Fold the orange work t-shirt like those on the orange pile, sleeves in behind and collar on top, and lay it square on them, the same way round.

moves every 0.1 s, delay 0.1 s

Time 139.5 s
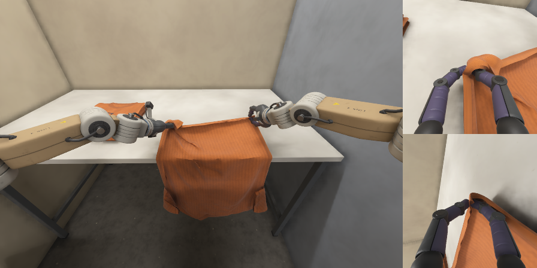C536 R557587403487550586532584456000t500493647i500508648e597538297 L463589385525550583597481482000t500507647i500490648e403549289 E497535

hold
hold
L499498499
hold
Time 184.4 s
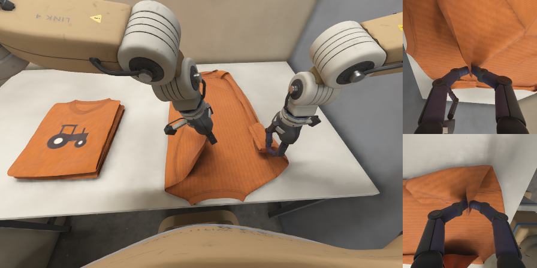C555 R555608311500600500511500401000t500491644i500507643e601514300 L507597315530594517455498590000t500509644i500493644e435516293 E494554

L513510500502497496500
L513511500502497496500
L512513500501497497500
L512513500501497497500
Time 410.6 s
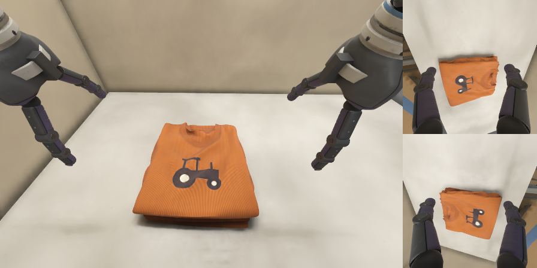C546 R548548301500597525499525403126t500425646i500574647e597479259 L445548302501597524502476597126t500575646i500425647e398482257 E500546

hold
hold
hold
hold
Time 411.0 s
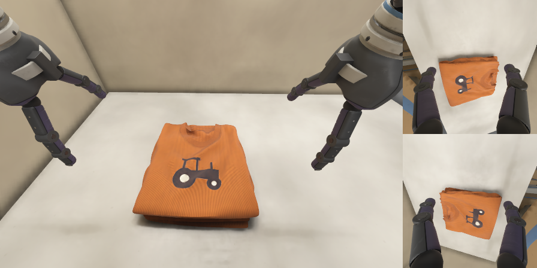C546 R548548301500597525499525403126t500425646i500574647e597479259 L445548302501597524502476597126t500575646i500425647e398482257 E500546

done
